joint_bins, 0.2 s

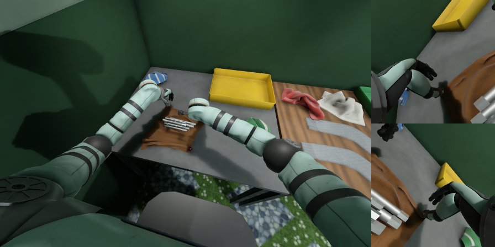R joints 65 6 -63 65 41 -91 105, 566 65 835, 9 -1 -100, 99 -11 9, 25, tips 13 21 104, 18 58 106, 3 58 105. L joints 36 31 -17 82 48 -72 35, 612 252 843, 9 -1 -100, -99 14 -9, 31, tips 12 -18 105, 18 -61 105, 3 -61 105. Torso joints 264. Base. Head 14 49. Camera 122 21 1381, 56 16 -81, 25 -97 -2

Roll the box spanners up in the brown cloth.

128 126 129 124 129 129 128 71 128 130 128 128 126 127 128 126 128 128 128 128 128 128 128 128 98 128 128 128 128 128 128 128 128 128 128 128 128 128 128 128
